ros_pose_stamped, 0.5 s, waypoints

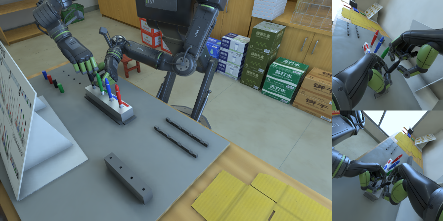R 495 -57 940, -3 1 -100, 7 100 1, 8, tips 17 30 107, 18 63 108, 6 43 74, -10 40 66, -21 39 59. L 499 -60 898, 86 -32 -39, -35 -94 0, 0, tips 18 -37 106, 19 -57 109, 7 -45 62, -11 -43 56, -22 -42 51. Base. Camera 917 565 1361, -62 -42 -66, -54 84 -3
right_pose: {position: {x: 0.4955, y: -0.0570, z: 0.9401}, orientation: {x: -0.033, y: -0.999, z: -0.005, w: 0.017}}
right_gripper: {position: 0.0080}
right_thumb: {thumb_x: 0.0173, thumb_y: 0.0305, thumb_z: 0.1066}
right_index: {index_x: 0.0177, index_y: 0.0634, index_z: 0.1077}
right_middle: {middle_x: 0.0060, middle_y: 0.0435, middle_z: 0.0737}
right_ring: {ring_x: -0.0099, ring_y: 0.0399, ring_z: 0.0661}
right_little: {little_x: -0.0210, little_y: 0.0390, little_z: 0.0594}
left_pose: {position: {x: 0.4989, y: -0.0600, z: 0.8982}, orientation: {x: 0.819, y: -0.147, z: 0.545, w: 0.098}}
left_gripper: {position: 0.0000}
left_thumb: {thumb_x: 0.0178, thumb_y: -0.0367, thumb_z: 0.1062}
left_index: {index_x: 0.0188, index_y: -0.0566, index_z: 0.1091}
left_middle: {middle_x: 0.0065, middle_y: -0.0448, middle_z: 0.0623}
left_ring: {ring_x: -0.0105, ring_y: -0.0431, ring_z: 0.0557}
left_little: {little_x: -0.0218, little_y: -0.0416, little_z: 0.0509}
base: {forward: 0.0000, left: 0.0000, turn_left: 0.000}

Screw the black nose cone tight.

right_pose: {position: {x: 0.4956, y: -0.0570, z: 0.9402}, orientation: {x: -0.033, y: -0.999, z: -0.005, w: 0.017}}
right_gripper: {position: 0.0021}
right_thumb: {thumb_x: 0.0173, thumb_y: 0.0314, thumb_z: 0.1068}
right_index: {index_x: 0.0182, index_y: 0.0542, index_z: 0.1080}
right_middle: {middle_x: 0.0057, middle_y: 0.0439, middle_z: 0.0735}
right_ring: {ring_x: -0.0100, ring_y: 0.0406, ring_z: 0.0653}
right_little: {little_x: -0.0211, little_y: 0.0391, little_z: 0.0588}
left_pose: {position: {x: 0.4993, y: -0.0593, z: 0.8972}, orientation: {x: 0.819, y: -0.147, z: 0.546, w: 0.097}}
left_thumb: {thumb_x: 0.0208, thumb_y: -0.0617, thumb_z: 0.0871}
left_index: {index_x: 0.0245, index_y: -0.0303, index_z: 0.0865}
left_middle: {middle_x: 0.0065, middle_y: -0.0448, middle_z: 0.0622}
left_ring: {ring_x: -0.0100, ring_y: -0.0428, ring_z: 0.0558}
left_little: {little_x: -0.0211, little_y: -0.0409, little_z: 0.0510}
base: {forward: 0.0000, left: -0.0002, turn_left: 0.000}
